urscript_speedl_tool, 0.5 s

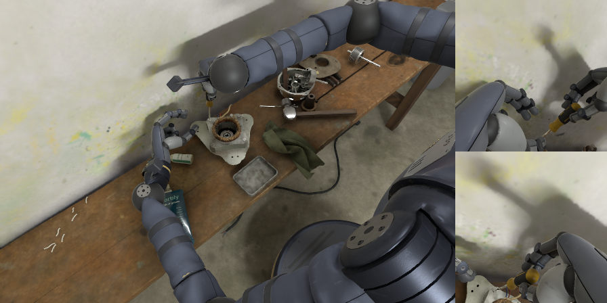R -66 590 551, -8 99 13, -24 -15 96, 15, tips 14 32 124, 24 61 125, 6 61 125, -10 42 58, -22 41 52. L -123 635 488, 72 16 68, 64 22 -73, 31, tips 15 -24 124, 24 -69 125, 6 -70 125, -10 -40 66, -21 -39 60. Base. Camera 783, -3 85 53, 100 3 0

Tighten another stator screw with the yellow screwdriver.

speedl(in_tool([0.000, -0.001, 0.001, 0.00, -0.03, 1.22]), a=5) # right
rq_move(254) # right
set_thumb([0.000, 0.000, 0.000]) # right
set_index([0.000, 0.000, 0.000]) # right
set_middle([0.000, 0.000, 0.000]) # right
set_ring([0.000, 0.000, 0.000]) # right
set_little([0.000, 0.000, 0.000]) # right
speedl(in_tool([0.012, -0.025, 0.120, 0.07, 0.15, -0.14]), a=5) # left
rq_move(172) # left
set_thumb([0.000, 0.000, 0.000]) # left
set_index([0.000, 0.000, 0.000]) # left
set_middle([0.000, 0.000, 0.000]) # left
set_ring([0.000, 0.000, 0.000]) # left
set_little([0.000, 0.000, 0.000]) # left
set_base([0.000, 0.000, 0.000])
